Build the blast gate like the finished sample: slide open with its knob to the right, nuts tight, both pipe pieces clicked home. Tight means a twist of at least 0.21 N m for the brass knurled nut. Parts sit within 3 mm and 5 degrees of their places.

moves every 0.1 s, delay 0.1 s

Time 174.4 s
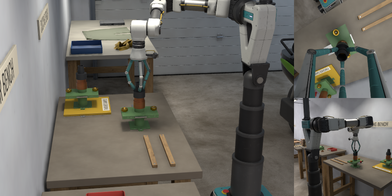C519 R491670777499600500425499434031t500475698i518509698m481508698e526578860

Rt500499500i502502500m498502500
Rt500495500i506504500m494504500
Rt500493501i507505501m494505501
Rm495504501
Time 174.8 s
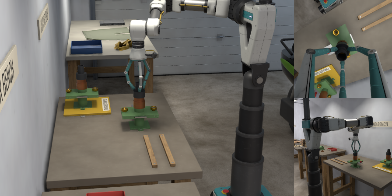C519 R491670777500600500425500434042t500471698i523512698m476512698e526577860

Rt500499501i503502501m497503501
hold
Ri501501501
hold
R502496499
R502484499
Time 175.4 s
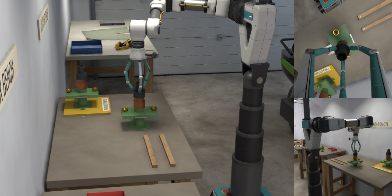C519 R491670777500600500425500434051t500468700i528516700m472515699e526577860

R501469499
R501452499e503476503
R501440499e505470505
R501434499e505467502
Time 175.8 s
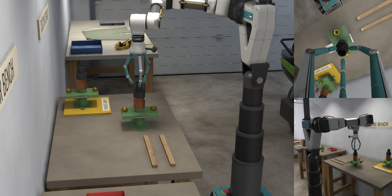C519 R491660777500600500425500434051t500468700i528516700m472515699e526574861

R502436499e506470503
R502446499
R502460499
R502476499
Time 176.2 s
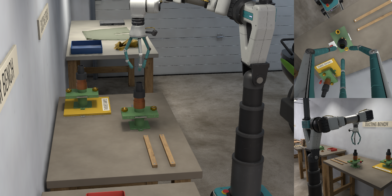C519 R491642777500600500424500434051t500468700i528516700m472515699e528564862

hold
R501495499
hold
hold
